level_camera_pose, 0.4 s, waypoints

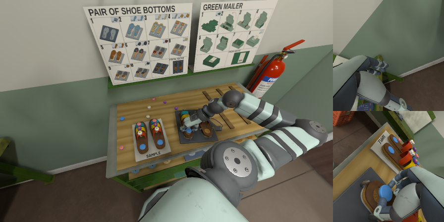R 119 525 311, -1 100 0, -100 -1 -8, 15, tips 14 20 91, 14 58 92, 6 37 58, -8 35 51. L -530 351 -15, 0 100 0, 66 0 -75, 81, tips 13 10 103, 18 -89 104, 3 -89 105, -11 -90 102. Base. Head -41 49. Camera 1457, 0 76 65, 100 0 0
R530631328499600500400499492015t500500500i500500500m500500500r500500500 L368588246500600500566500425081t500500500i500500500m500500500r500500500 B500500500 E500500

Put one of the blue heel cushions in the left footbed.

R530633328499600500400499492012t499501499i500498499
